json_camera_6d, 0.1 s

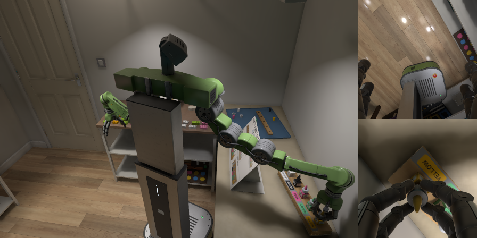R 670 447 1023, 6 84 53, -76 -31 57, 6, tips 19 -11 147, 18 11 148, -18 12 147, -18 -12 147. L -470 74 1609, 5 84 54, 73 -40 55, 126, tips 18 74 147, 18 -74 147, -18 -74 147, -18 74 147. Base. Camera 1061, -5 -84 -54
{"right": {"position": [0.670, 0.447, 1.023], "rotation": [-0.644, 0.440, -0.626, -0.763, -0.309, 0.569], "gripper": 0.006, "thumb": [0.019, -0.011, 0.147], "index": [0.018, 0.011, 0.148], "middle": [-0.018, 0.012, 0.147], "ring": [-0.018, -0.012, 0.147]}, "left": {"position": [-0.470, 0.074, 1.609], "rotation": [-0.677, -0.367, 0.637, 0.734, -0.399, 0.550], "gripper": 0.126, "thumb": [0.018, 0.074, 0.147], "index": [0.018, -0.074, 0.147], "middle": [-0.018, -0.074, 0.147], "ring": [-0.018, 0.074, 0.147]}, "base": [0.000, 0.000, 0.000]}

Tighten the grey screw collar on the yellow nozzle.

{"right": {"position": [0.670, 0.449, 1.024], "rotation": [-0.784, 0.368, -0.500, -0.619, -0.391, 0.681], "gripper": 0.000, "thumb": [0.019, -0.005, 0.144], "index": [0.018, 0.003, 0.144], "middle": [-0.018, 0.006, 0.144], "ring": [-0.018, -0.005, 0.144]}, "left": {"position": [-0.470, 0.073, 1.609], "rotation": [-0.677, -0.366, 0.638, 0.734, -0.399, 0.550], "gripper": 0.126, "thumb": [0.018, 0.074, 0.147], "index": [0.018, -0.074, 0.147], "middle": [-0.018, -0.074, 0.147], "ring": [-0.018, 0.074, 0.147]}, "base": [0.000, 0.000, 0.000]}
